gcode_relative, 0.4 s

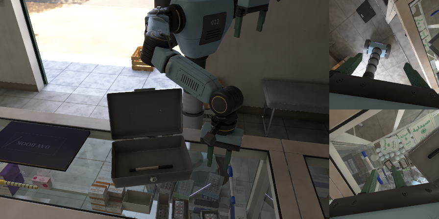R 601 -417 1072, 11 -9 -99, -83 -56 -4, 38. L 351 -67 1344, 0 0 -100, 0 -100 0, 110. Camera 977 -870 1660, -68 47 -57, 57 82 0

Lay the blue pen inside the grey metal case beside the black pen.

T1 G91 G1 X26.8 Y26.3 Z-34.8 A-2.8 B-0.1 C12.7 S37.9
